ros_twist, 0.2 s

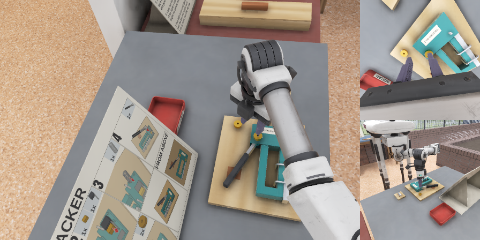R 685 -30 83, 1 0 -100, -89 46 -1, 36. Base. Camera 639 393 741, 28 -49 -83, -94 -33 -13

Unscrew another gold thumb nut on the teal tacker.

twist: {linear: {x: -0.020, y: 0.015, z: -0.002}, angular: {x: 0.01, y: 0.04, z: -2.00}}
gripper: {position: 0.036}
cmd_vel: {linear: {x: 0.000, y: 0.000}, angular: {z: 0.00}}
